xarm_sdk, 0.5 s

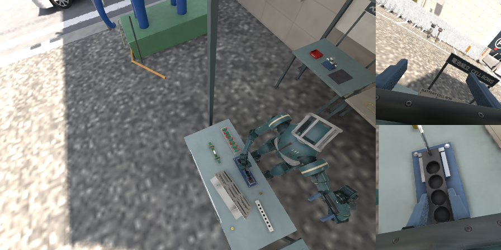R 409 41 38, -3 61 -79, 100 3 -1, 36. L 316 400 646, 99 8 -7, 9 -96 28, 110. Base. Camera 879 149 1743, -5 -45 -89, -93 34 -12
right.set_servo_cartesian([409.2, 41.5, 38.1, -179.5, -37.8, 91.5])
right.set_gripper_position(275)
left.set_servo_cartesian([316.0, 400.2, 645.8, 104.0, -73.2, 81.0])
left.set_gripper_position(850)
base.move(0.0, 0.0, 0.0)

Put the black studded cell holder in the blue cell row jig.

right.set_servo_cartesian([409.6, 41.2, 25.9, -179.5, -37.8, 91.6])
right.set_gripper_position(207)
left.set_servo_cartesian([315.9, 400.2, 645.8, 104.0, -73.2, 81.0])
base.move(-0.1, -0.1, 0.0)
